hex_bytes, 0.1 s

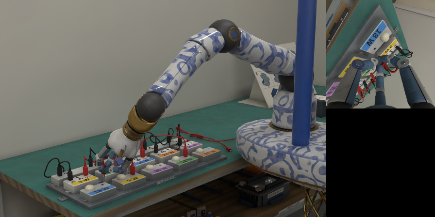R -170 512 1372, -53 78 34, -66 -63 42, 2, tips 0 -5 144, 10 3 146, -11 4 145. Base. Camera 599, 0 24 97, 100 2 0

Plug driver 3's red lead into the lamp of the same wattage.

7F97F7808800800800E9F80080080C800800800800800800800800800
